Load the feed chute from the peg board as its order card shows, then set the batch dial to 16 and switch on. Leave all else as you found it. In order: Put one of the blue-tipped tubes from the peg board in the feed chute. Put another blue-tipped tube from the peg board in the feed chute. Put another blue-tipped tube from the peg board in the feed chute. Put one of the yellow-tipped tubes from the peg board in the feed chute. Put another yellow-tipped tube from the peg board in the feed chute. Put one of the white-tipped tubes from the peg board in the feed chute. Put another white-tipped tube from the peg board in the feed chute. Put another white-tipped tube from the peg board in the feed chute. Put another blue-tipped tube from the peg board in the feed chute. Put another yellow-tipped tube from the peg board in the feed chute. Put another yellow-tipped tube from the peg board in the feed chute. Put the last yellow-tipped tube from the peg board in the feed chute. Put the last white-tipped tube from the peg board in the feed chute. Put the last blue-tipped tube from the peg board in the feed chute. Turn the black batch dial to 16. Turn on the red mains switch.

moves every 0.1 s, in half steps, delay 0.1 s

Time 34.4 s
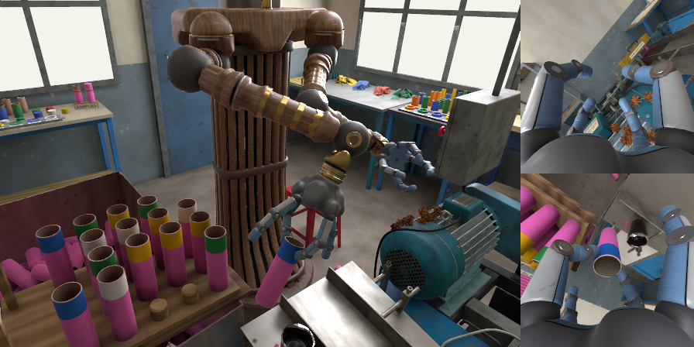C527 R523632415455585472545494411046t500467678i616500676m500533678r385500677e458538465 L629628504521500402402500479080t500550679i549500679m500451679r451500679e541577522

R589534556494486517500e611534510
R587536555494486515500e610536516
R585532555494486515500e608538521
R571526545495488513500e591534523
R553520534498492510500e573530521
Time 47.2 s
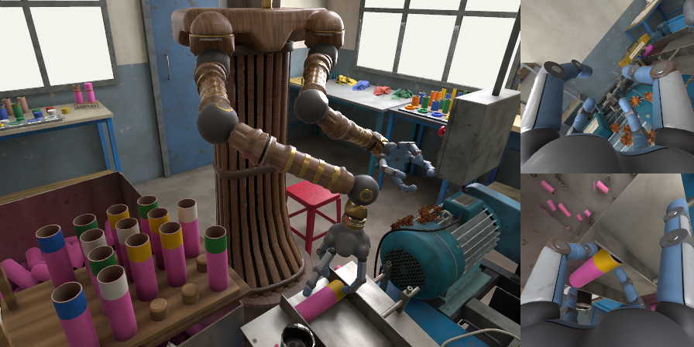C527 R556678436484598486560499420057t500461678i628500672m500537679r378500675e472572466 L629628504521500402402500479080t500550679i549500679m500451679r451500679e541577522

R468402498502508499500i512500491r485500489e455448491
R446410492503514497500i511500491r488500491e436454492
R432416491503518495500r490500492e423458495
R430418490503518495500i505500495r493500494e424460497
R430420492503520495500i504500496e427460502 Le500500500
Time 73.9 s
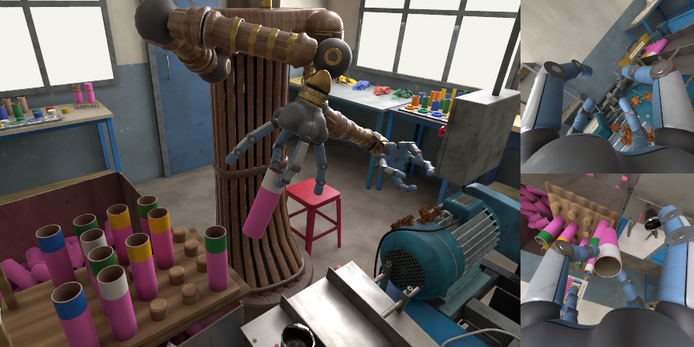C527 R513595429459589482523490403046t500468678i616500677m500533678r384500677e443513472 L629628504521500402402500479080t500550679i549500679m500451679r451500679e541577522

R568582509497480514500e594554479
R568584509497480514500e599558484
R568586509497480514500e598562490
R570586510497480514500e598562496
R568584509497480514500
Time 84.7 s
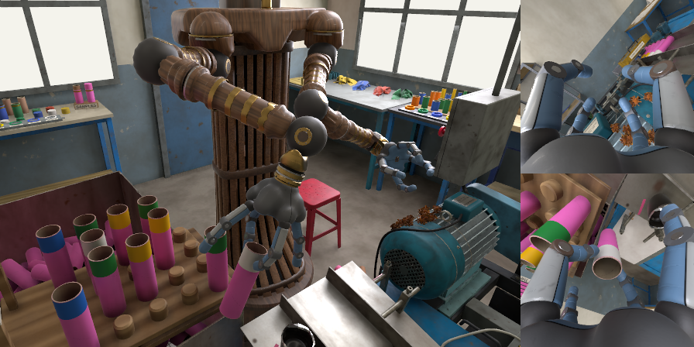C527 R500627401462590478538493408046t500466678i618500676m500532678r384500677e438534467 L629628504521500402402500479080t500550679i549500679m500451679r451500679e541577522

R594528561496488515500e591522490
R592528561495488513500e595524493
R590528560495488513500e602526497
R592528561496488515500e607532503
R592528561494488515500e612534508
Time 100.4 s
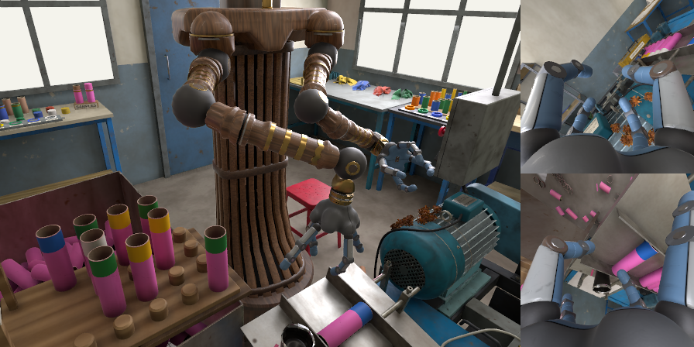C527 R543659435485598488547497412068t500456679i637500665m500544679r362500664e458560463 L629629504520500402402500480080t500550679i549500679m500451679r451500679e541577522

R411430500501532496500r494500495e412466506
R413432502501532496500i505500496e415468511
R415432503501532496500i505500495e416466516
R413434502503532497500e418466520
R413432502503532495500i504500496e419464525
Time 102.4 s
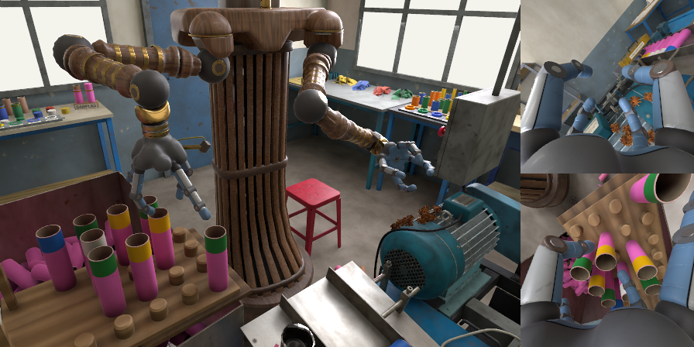C527 R439616436500600500439500421070t500455679i645500658m500545679r354500657e367537510 L629628504521500402402500479080t500550679i549500679m500451679r451500679e541577522

R479514503
hold
hold
hold
R503514505t500502500m500497500
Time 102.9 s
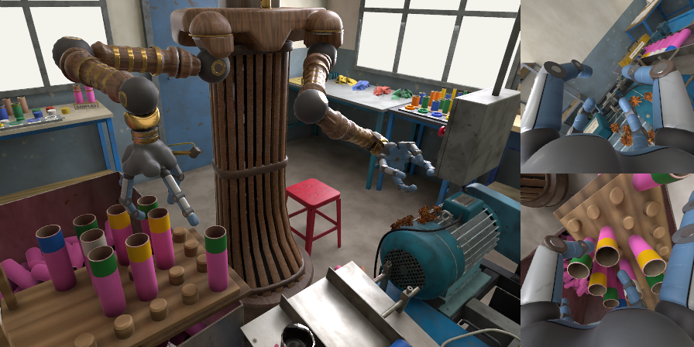C527 R435619436500600500438500422070t500455679i645500658m500545679r354500657e365538514 L629628504521500402402500479080t500550679i549500679m500451679r451500679e541577522

R503532505t500505500m500495500
R501536504
R501532504t500505500m500495500
R503522505t500505500m500495500
R501512502m500495500
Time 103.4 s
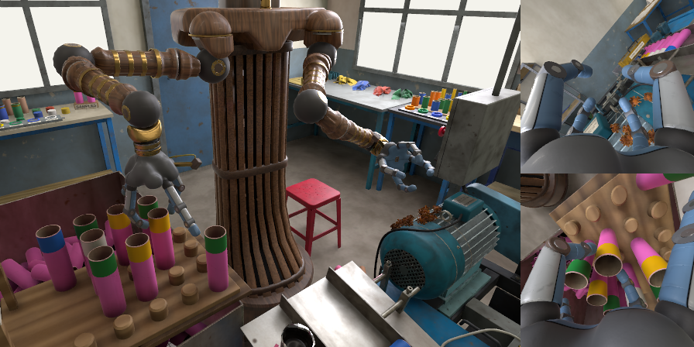C527 R435627437500600500438500422058t500461679i645500658m500539679r354500657e364543513 L629628504521500402402500479080t500550679i549500679m500451679r451500679e541577522

Rt500505500m500495500
Rt500505500m500495500
R501498504m500495500
R501494504t500501499m500497498
R501470502t500504498i499500501m500492497r504500503e505482497
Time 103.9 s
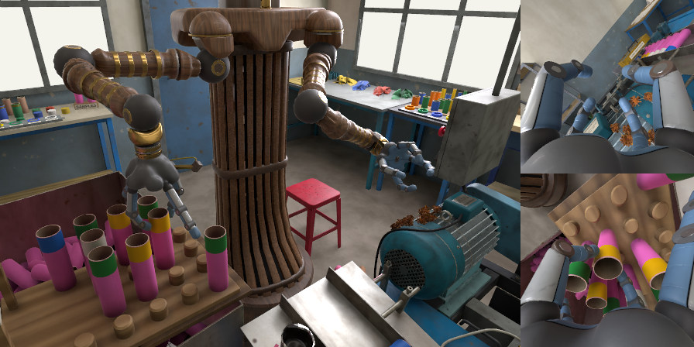C527 R435628437500600500438500422049t500466679i645500658m500535680r354500657e364544513 L629628504521500402402500479080t500550679i549500679m500451679r451500679e541577522

R503442503500498500500t500507496i494500505m500488494r508500506e507466498
R518420509499494504500t500508496i490500508r508500506e515452491
R539416518500488508500t500509496m500489495r508500506e526448478
R567440528500480515500t500508497i492500506r508500506e541452459
R591470534499472518500i492500506r508500505e559458441
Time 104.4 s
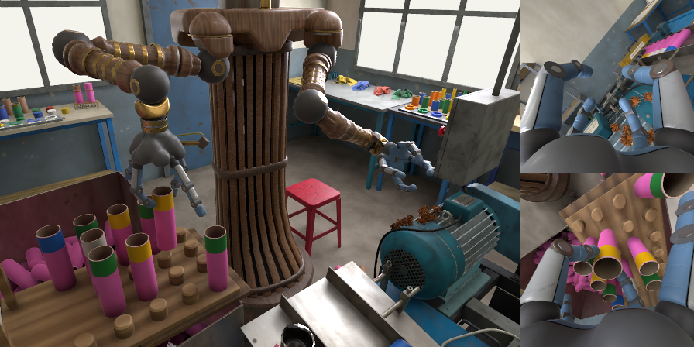C527 R441611439496600499443497418046t500467678i636500666m499533678r363500665e367534512 L629628504521500402402500479080t500550679i549500679m500451679r451500679e541577522

R600490536501468521500i492500505r508500505e570470429
R600498538501468521500i493500505r508500505e579478425
R598502535501470519500r507500504e587480425
R597504533501470519500i496500502r507500504e597482426
R599510525499468520500i501500499r507500504e608492424
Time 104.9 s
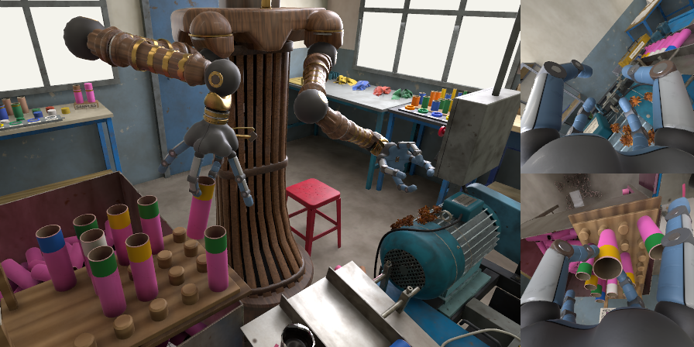C527 R467610448477597496471489405046t500467678i627500672m499533678r375500672e386524494 L629628504521500402402500479080t500550679i549500679m500451679r451500679e541577522

R603516518499468520500e616500426
R603522508501470519500i498500501r506500503e625506431
R603528502501470519500e632514437
R603532493499470518500e634522445
R600538488497470518500
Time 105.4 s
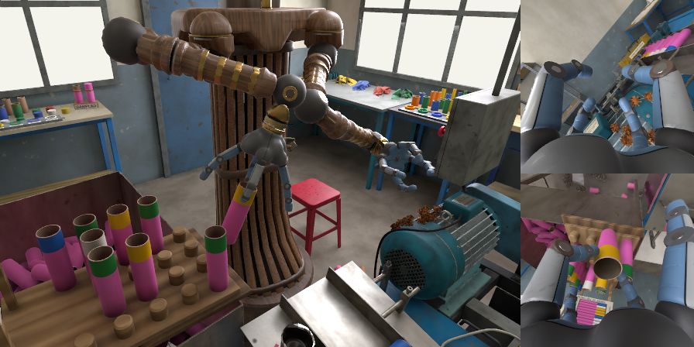C527 R494616449461591487503487401046t500467678i624500674m499533678r383500676e419524475 L629628504521500402402500479080t500550679i549500679m500451679r451500679e541577522

R598542482497470518500i498500501r501500501
R595544477500472516500
R593544474500472516500e624538482
R593546474498472516500i498500501e624538491
R593546474498472516500e622542498
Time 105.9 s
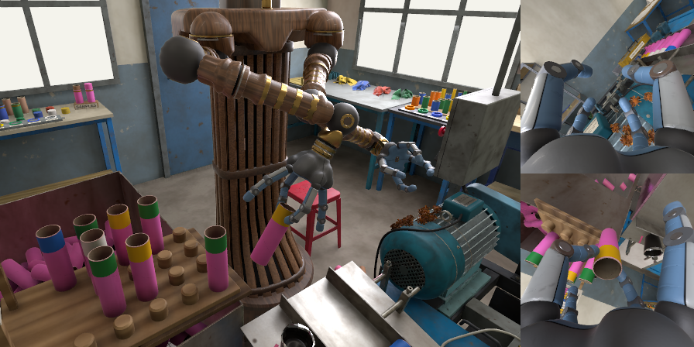C527 R520628442451583476531491405046t500467678i622500675m500533678r384500677e454533466 L629628504521500402402500479080t500550679i549500679m500451679r451500679e540577522

R591548474498472516500e618546506
R592546472498472514500e614546513
R587544473498474514500
R574536478497476512500
R555528485498482508500
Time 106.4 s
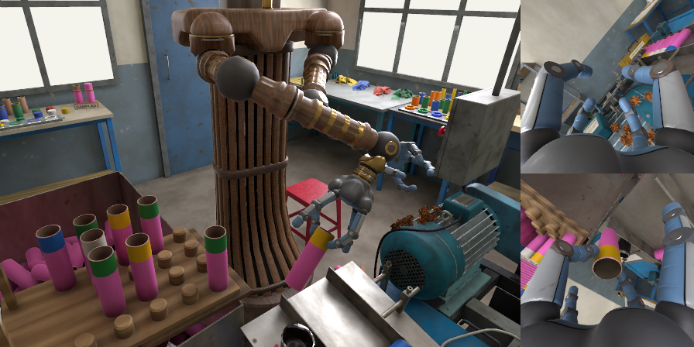C527 R545641433445575463554498416046t500467678i621500675m500533678r384500677e486544468 L629628504521500402402500479080t500550679i549500679m500451679r451500679e540577522

R529514493499490504500
hold
hold
hold
hold
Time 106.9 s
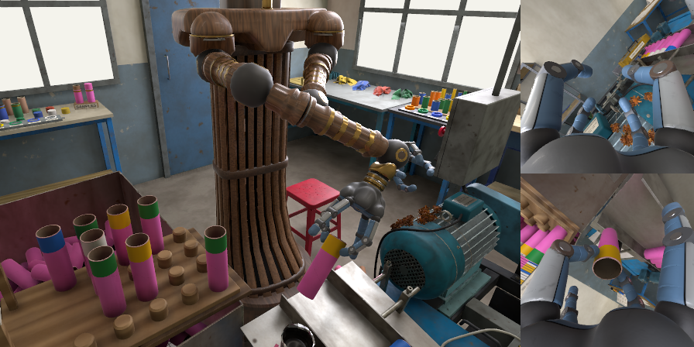C527 R551644432446573459560499420046t500467678i621500675m500533678r384500677e494549470 L629628504521500402402500479080t500550679i549500679m500451679r451500679e540577522

R500498502498500500500
R499510504497500503500
R500528506494500507500
R503548511e534536511
R508562517500500498500e523538508
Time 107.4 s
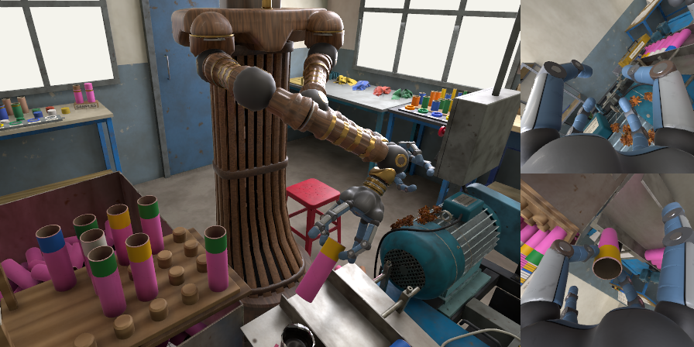C527 R551648432444571457560499420046t500467678i621500675m500533678r384500677e496551471 L629628504521500402402500479080t500550679i549500679m500451679r451500679e540577522

R509566515509500488500
R507566512516498477500
R505562505520498472500
R500562502522500469500e440534483
R499560498523500467500e434534483
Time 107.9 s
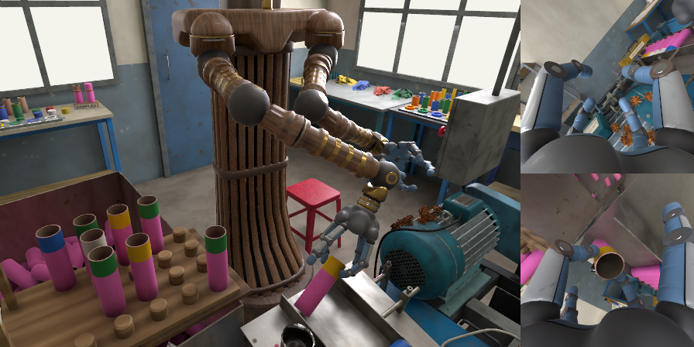C527 R553667435456583466560499420046t500467678i621500675m499533678r384500677e492561469 L629628504521500402402500479080t500550679i549500679m500451679r451500679e540577522

R497556497523498467500
R498552500522498471500
R499544498519500476500
R500534500513500481500
R501522502508500485500
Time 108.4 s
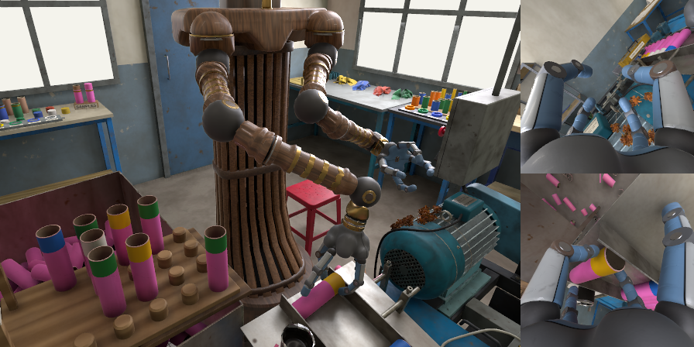C527 R554682435479596484559499420046t500467678i621500675m500532678r384500677e476571466 L629628504521500402402500479080t500550679i549500679m500451679r451500679e541577522

R503510503504500493500
Rt500509497i499500500m500490497
hold
hold
Rt500508496i497500501
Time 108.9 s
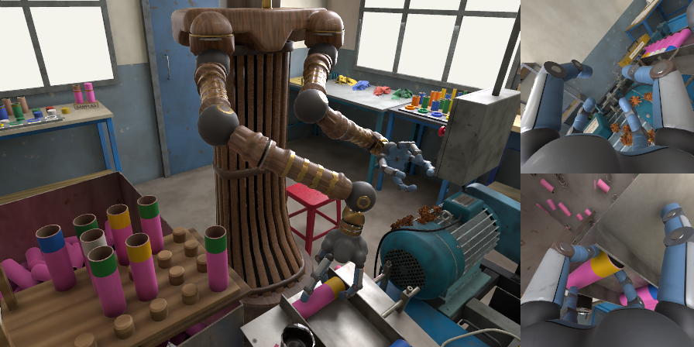C527 R555684435483598486560499420046t500468679i619500676m499534679r384500677e473574466 L629628504521500402402500479080t500550679i549500679m500451679r451500679e540577522

R499500504t500504498i499500501m500494497
R499502504t500499500i501500500m500499500r500499500
Rt500499500m500501500r500499500
R500504502t500498500m500502500r501500500
R500490502t500498500m500502500e504492499
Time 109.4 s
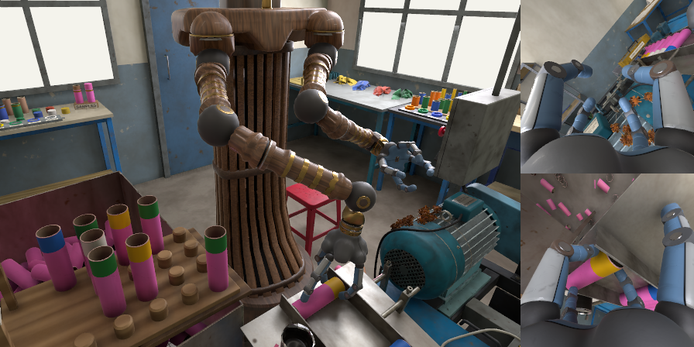C527 R555685435483598486560499420049t500466679i620500676m499535679r383500677e473574466 L629628504521500402402500479080t500550679i549500679m500451679r451500679e540577522

R500464502t500497500m500503500r501500500
R498434501t500492500i511500494m500508500r488500494
R492408500500502498500t500491500i518500488m500508500r483500491
R478396496503508497500i519500487r479500487e465446491
R460398494503514497500i515500488m501503500r482500488e453444492
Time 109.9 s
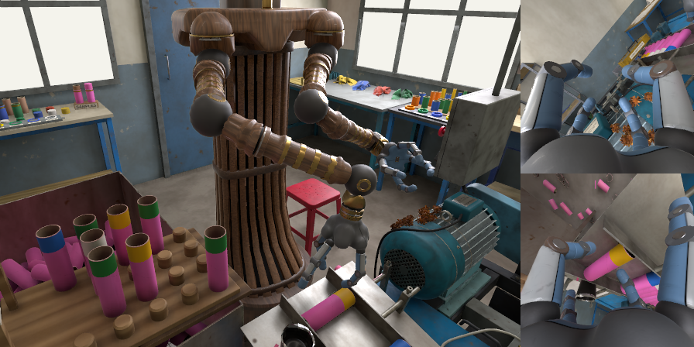C527 R553669435485598486559498419066t500457679i632500669m499542679r372500670e469566465 L629628504521500402402500479080t500550679i549500679m500451679r451500679e540577522

R445404490503518495500i510500492r487500491e437448494 Le498500500
R439408488503522495500i506500495r492500494e432454499
R438406486503522495500r497500497e434456502
R439406488503522495500i502500498r498500498e433458505
R435408487503522495500r498500498e432456509
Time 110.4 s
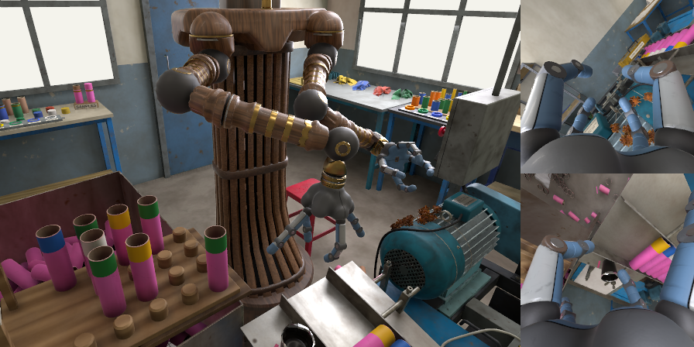C527 R538643431488599491543497410069t500455679i645500659m500544679r356500660e450551464 L629628504520500402402500480080t500550679i549500679m500451679r451500679e540577522

R433412487505522495500i501500499r496500496e435460512
R427418486505520495500e432464516
R420426484503518495500e429468519
R412436482503518495500e424474524
R406446482503518495500e425480526
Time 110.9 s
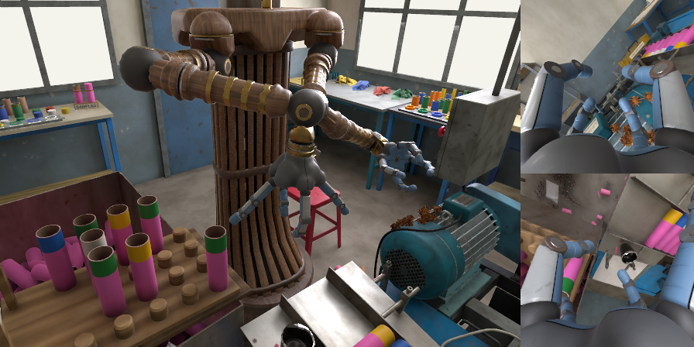C527 R518621427493600496525498403069t500455679i646500657m500544679r357500660e428539468 L629628504520500402402500480080t500550679i549500679m500451679r451500679e541577522

R402458481503514497500r497500497e424484530
R398472480502512499500
R396482480500510498500r496500496
R394492479500510498500e431504534
R392498479502508499500r497500497e438506534
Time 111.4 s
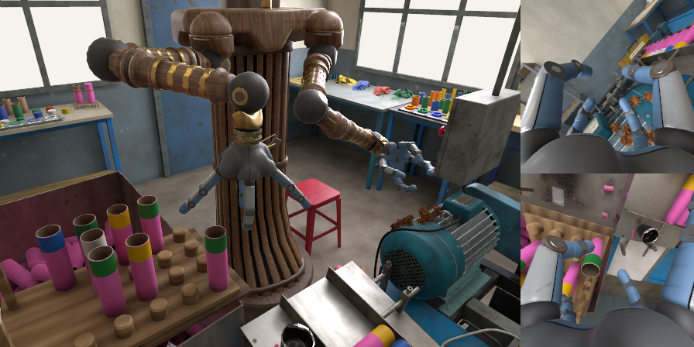C527 R489613421497600498513498401069t500455679i646500657m500544679r357500661e406535478 L629628504521500402402500479080t500550679i549500679m500451679r451500679e541577522

R394500479502508499500e444508533
R393500481500508500500e445508536
R393500481500508500500r497500497e450508535
R393498481500508498500e457510530
R394500479500506498500r497500497e459512531
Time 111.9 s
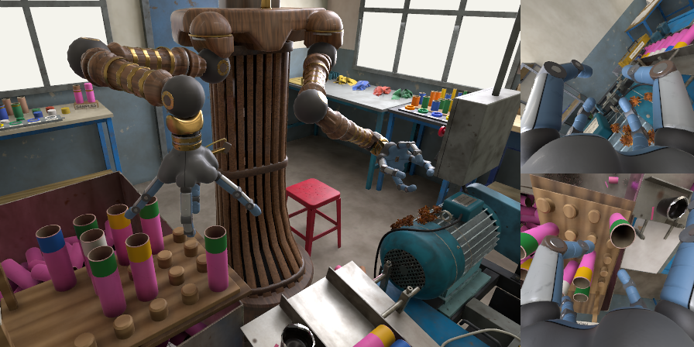C527 R459614415499600500505500400069t500455679i646500657m500544679r359500662e388536489 L629628504521500402402500479080t500550679i549500679m500451679r451500679e541577522

R396504480500506500500r497500497e463514530
R400510481500506500500r497500497e471514524
R417516485500506500500r497500497e480518515
R442522491r497500497e488522507
R468520496r497500497e495514503
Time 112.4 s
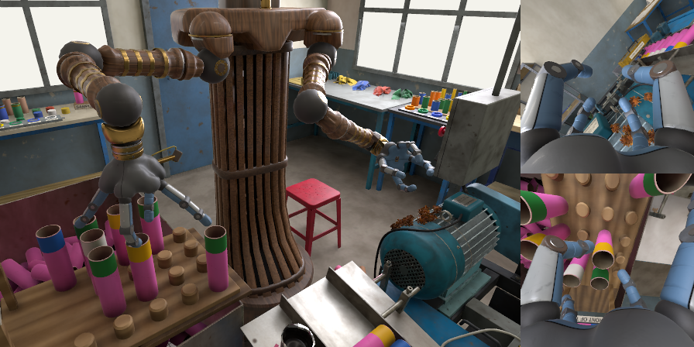C527 R433617409501600500500500400069t500455679i646500657m500544679r362500664e378540497 L629628504521500402402500479080t500550679i549500679m500451679r451500679e541577522

R488508499e503508495
Rr495500496
Rr494500495
hold
Rr495500496
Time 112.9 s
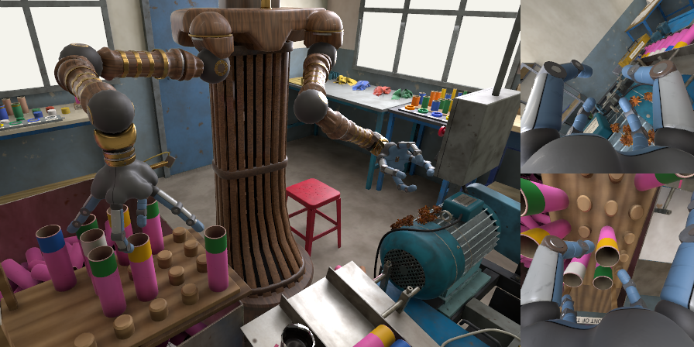C527 R430619409500600500500500400069t500455679i646500657m500544679r361500663e376541498 L629628504521500402402500479080t500550679i549500679m500451679r451500679e541577522

R501500504t500503500m500496500r493500494
R503510505t500505500m500494500
R503520505t500505500r496500496
R503526505t500505500m500494500
R503524505t500505500m500494500
R501516504t500505500m500494500
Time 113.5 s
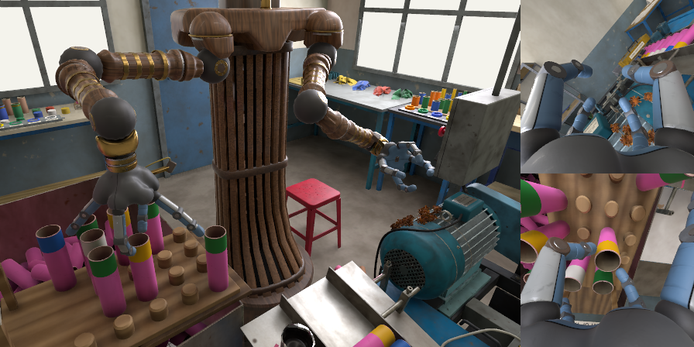C527 R431623409500600500500500400058t500461679i646500657m500538679r355500658e376544498 L629628504521500402402500479080t500550679i549500679m500451679r451500679e541577522

R501508504t500505500m500494499
R501504504t500505500m500494499
Rt500502499i499500501m500496498
Rt500504497i496500504m500492496r504500504
R501496502t500507496i492500506m500487494r508500506
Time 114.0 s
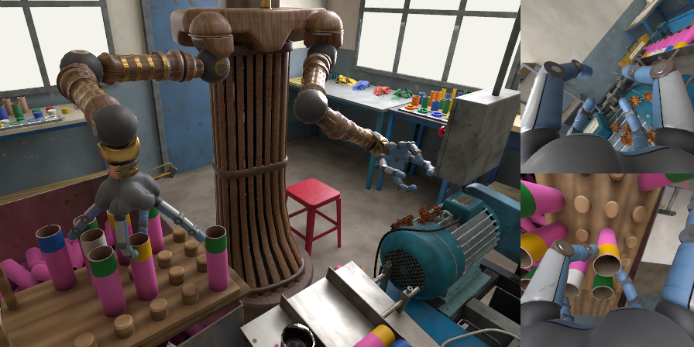C527 R431626409500600500500500400048t500466679i646500658m500533679r354500658e376546498 L629628504521500402402500479080t500550679i549500679m500451679r451500679e541577522

R501472502i492500506e508484494
R503442505t500508497i492500506m500489496r508500506e507468498
R515418514500498502500i492500506r508500506e508456500
R532414527499496506500i492500505r508500505e510452501
R555438545496492509500i492500505r508500505e516456494
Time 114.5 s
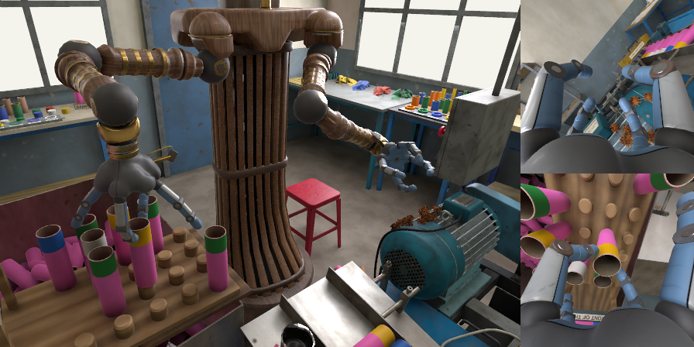C527 R433614411499600500501500400046t500466678i634500667m500532678r366500667e376539499 L629628504521500402402500479080t500550679i549500679m500451679r451500679e541577522

R578468559495488513500i492500505r508500505e519464490
R586490566496488515500i492500505r508500505e527470482
R588496566496488515500i491500505r509500505e536474474
R588498568496486515500i491500504r509500504e540476471
R588498566496486515500i493500503r507500503e550474465
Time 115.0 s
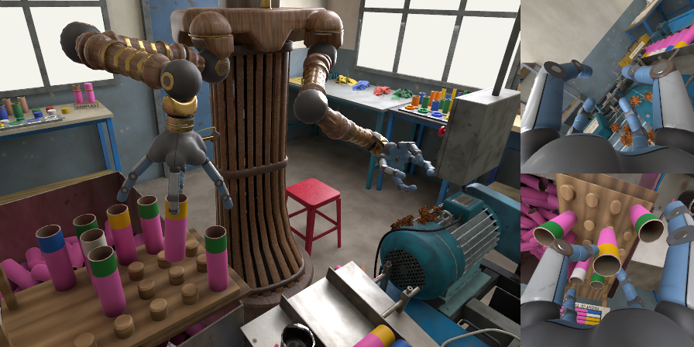C527 R454608426486599494512495401046t500466678i621500674m500532678r379500674e382528497 L629628504521500402402500479080t500550679i549500679m500451679r451500679e541577522

R591502563496488515500e560480458
R595506557496486515500e571488450
R597514548496486515500e587490444
R599518540496486515500e600494441
R602524530496486515500e610506440
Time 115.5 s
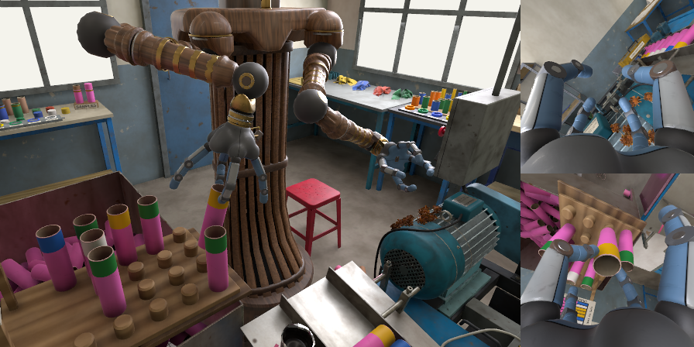C527 R479610440472595486525493404046t500466678i616500676m500532678r384500676e400521485 L629628504521500402402500479080t500550679i549500679m500451679r451500679e541577522

R602530520494486517500e620514442
R601536509494486517500e625522447
R600540503494486515500e627530454
R599544494494486515500e625536462
R594546487494486515500e623538472
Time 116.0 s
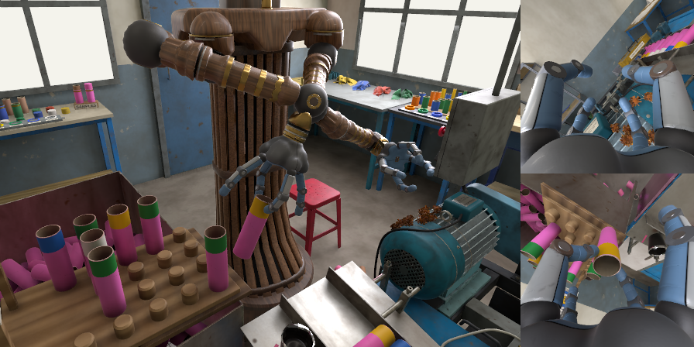C527 R506620442460588477539494408046t500466678i616500676m500532678r384500676e432525470 L629628504521500402402500479080t500550679i549500679m500451679r451500679e540577522

R595546485495486513500e625542480
R595546485495486513500e623544488
R595546485492486515500e623548496
R593546485492486515500e623550505
R593546485495486513500e621552512
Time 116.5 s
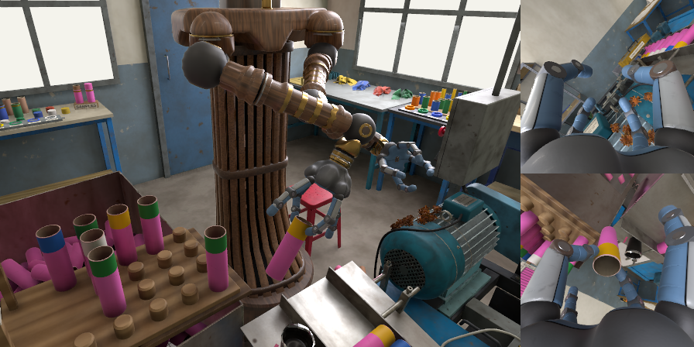C527 R532633437450580467551496414046t500466678i616500676m500532678r384500676e467536465 L629628504521500402402500479080t500550679i549500679m500451679r451500679e540577522

R589544484493486513500e615552519
R573538488493488511500e593544522
R554528491496490507500
R528512495497494503500
R506502500
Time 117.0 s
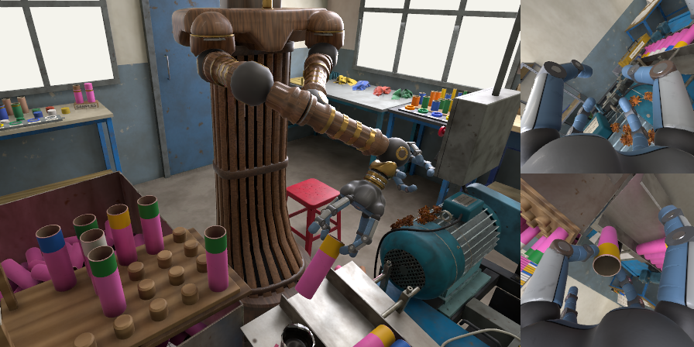C527 R552644433445573460559500419046t500466678i616500676m500532678r384500676e494548470 L629628504521500402402500479080t500550679i549500679m500451679r451500679e540577522

hold
hold
hold
hold
R502518507497500505500
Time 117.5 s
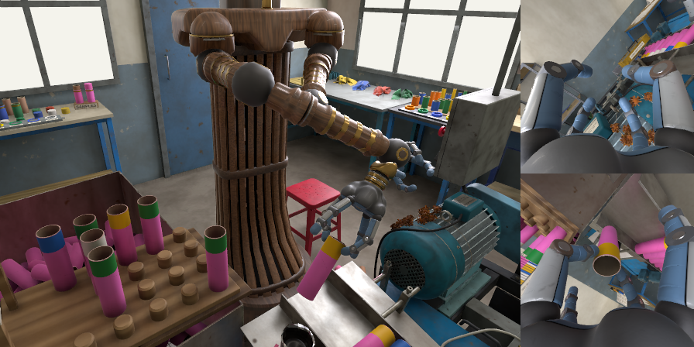C527 R552644432446573459560499420046t500466678i616500676m500532678r384500676e495548470 L629628504521500402402500479080t500550679i549500679m500451679r451500679e540577522

R505540512494500509500
R508558517498500501500
R508564517504500493500e507538504
R507566514513498483500
R508564508519498474500
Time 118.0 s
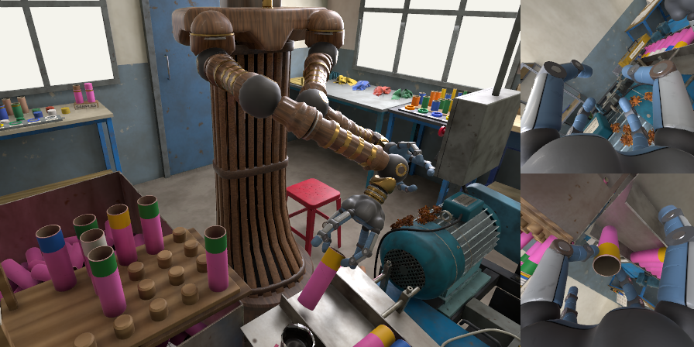C527 R554657435446574459560499420046t500466678i616500676m500532678r384500676e499556472 L629628504521500402402500479080t500550679i549500679m500451679r451500679e540577522

R503566503522500471500
R500562500522500469500e437536482
R499558498523498467500e430534482
R497552497522498469500e434540485
R498544500520500472500e440540491
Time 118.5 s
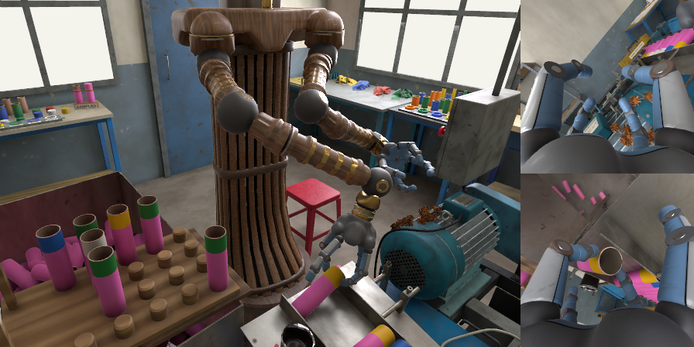C527 R556676436469592476560499420046t500466678i616500676m501532678r384500676e485566468 L629628504521500402402500479080t500550679i549500679m500451679r451500679e540577522

R500540500516500477500e453540496
R502526500510500484500e473530499
R501518502507500489500e485520500
hold
R501500504
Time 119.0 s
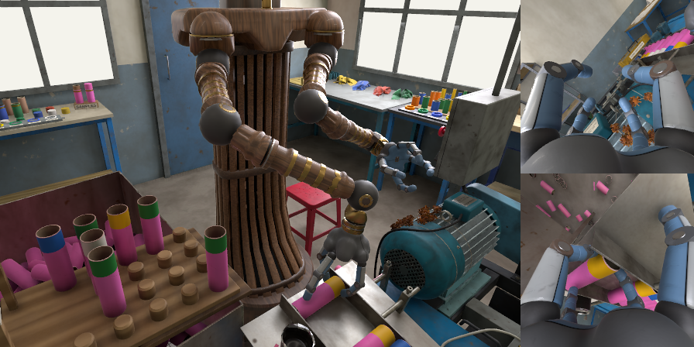C527 R556684436484598487559499420046t500466678i616500676m500532679r383500676e474573466 L629628504521500402402500479080t500550679i549500679m500451679r451500679e540577522

hold
hold
R500500502t500506498m499492497
R500502502t500502499m500497499
Rt500499500m500501500r500501500
Rt500499500m500501500r501500500
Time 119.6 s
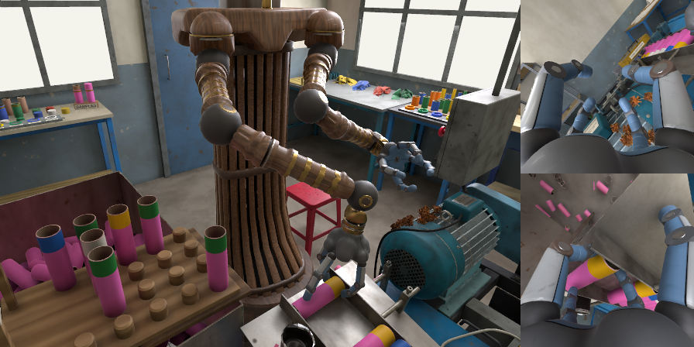C527 R557685436483598486560499420048t500466678i616500676m500533679r383500676e475573466 L629628504521500402402500479080t500550679i549500679m500451679r451500679e540577522

R500478502t500498500m500502500r501500500
R498450501t500498500m500502500r500499500
R493420502500502498500t500494500i505500498m500507500r494500498
R485404502500504498500t500492500i517500491m500510500r483500491e478448490
R468402502503510497500i520500488r483500490e455442491
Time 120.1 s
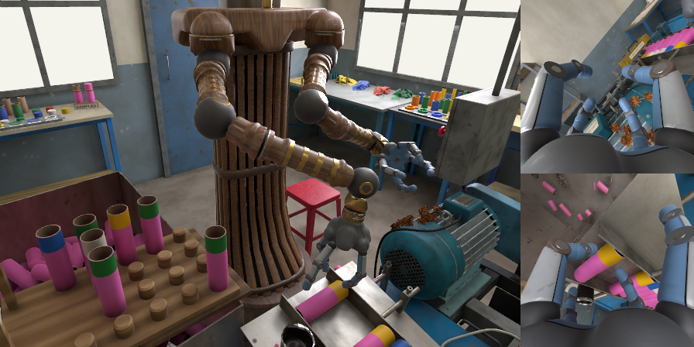C527 R556672436485598486559498419058t500461679i618500676m500538679r380500675e471568465 L629628504521500402402500479080t500550679i549500679m500451679r451500679e540577522

R448406503503516497500i519500488r484500490e436450492
R435410502503518495500i514500490r488500491e423452495
R432412501503520495500i509500493r490500493e424454499 Le502498500
R431412503505520495500i506500495r492500494e425458503
R431416505505520495500r495500496e426458508
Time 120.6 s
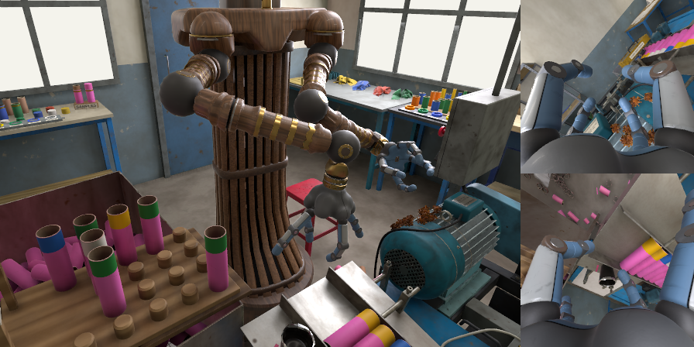C527 R540648437488599490546497411069t500456679i643500660m500545679r358500661e452553463 L629628504520500402402500480080t500550679i549500679m500451679r451500679e540577522

R429414502503520495500r498500498e427454512
R429416502503520495500i501500499
R423420503503520497500i501500499
R417430503503518497500
R410438504503516495500e413470532
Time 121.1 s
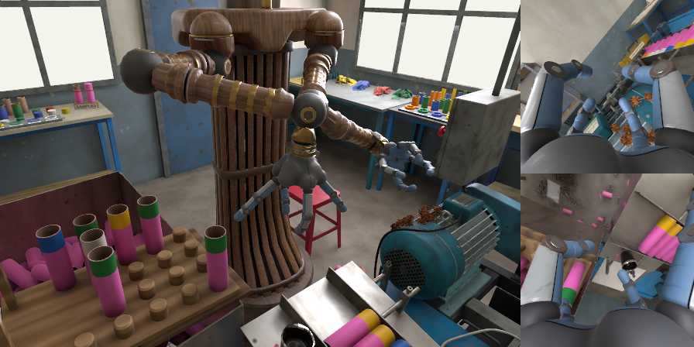C527 R520626437492600494529497404070t500456679i646500658m500545679r355500658e428540468 L629628504521500402402500479080t500550679i549500679m500451679r451500679e541577522

R406446505505516497500e414472536
R400456503503514497500e418480539
R398468503503512497500e414488544
R394478504502510499500e418494547
R393486506502508499500e421500550
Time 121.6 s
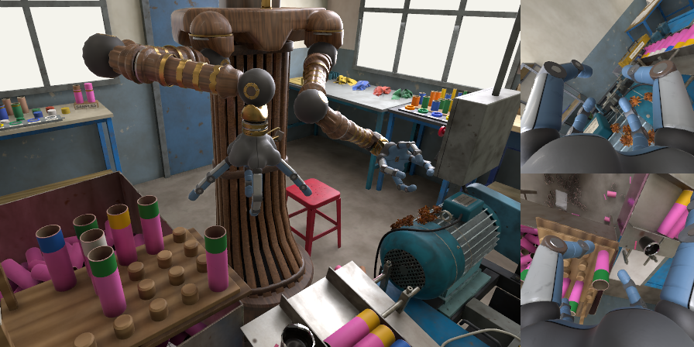C527 R493614438496600497516498401070t500456679i646500657m500545679r354500658e403533480 L629628504521500402402500479080t500550679i549500679m500451679r451500679e541577522

R393494506502508500500e423506552
R394500504502508500500e428506554
R394500504500506500500e434502557
R394500504500506500500e435506560
R393498506502506499500e439510561
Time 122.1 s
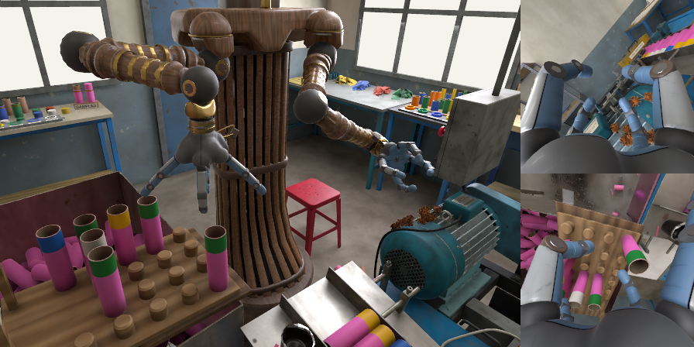C527 R463613438497600498509499400070t500456679i646500657m500545679r354500658e380533496 L629628504520500402402500480080t500550679i549500679m500451679r451500679e541577522

R393500506502506499500e445508560
R393500506500506500500e449508561
R395500506500506500500e454510560
R394500504500506500500e461510556
R394500504500506500500e466510553
